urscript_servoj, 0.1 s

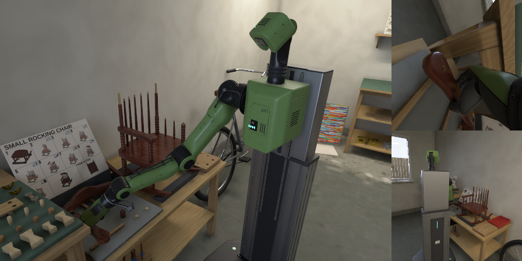R joints 26 19 55 -36 -26, 631 -411 41, 12 -55 -83, 98 22 0, 29, tips 15 24 124, 24 67 125, 6 67 125, -10 41 57. Torso joints 659. Base. Camera 911 488 838, -64 -66 -39, -73 69 3
servoj([0.4521, 0.3285, 0.9660, -0.6339, -0.4508])
rq_move(179)
set_thumb([0.015, 0.024, 0.124])
set_index([0.024, 0.067, 0.125])
set_middle([0.006, 0.067, 0.125])
set_ring([-0.010, 0.041, 0.057])
set_torso([0.659])
set_base([0.000, 0.000, 0.0000])

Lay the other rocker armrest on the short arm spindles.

servoj([0.4179, 0.3355, 1.1843, -0.8226, -0.4444])
rq_move(218)
set_thumb([0.018, 0.051, 0.116])
set_index([0.022, 0.053, 0.121])
set_middle([0.005, 0.055, 0.120])
